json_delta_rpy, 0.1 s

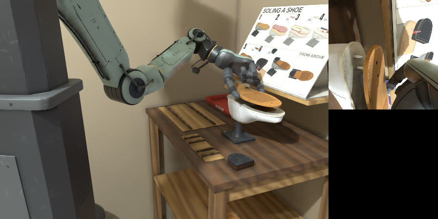R 428 -470 977, -67 -36 -65, 47 -88 1, 53, tips 20 7 149, 20 104 150, 8 54 76, -14 52 67. Camera -494 -342 1236, 93 16 -33, 16 -99 -3

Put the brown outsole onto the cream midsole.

{"arm": {"position": {"x": 0.6, "y": -2.0, "z": 0.0}, "rotation": {"roll": 0.1, "pitch": 0.5, "yaw": 0.4}, "grip": 0.33, "thumb": {"thumb_x": -1.0, "thumb_y": 0.1, "thumb_z": -0.1}}}
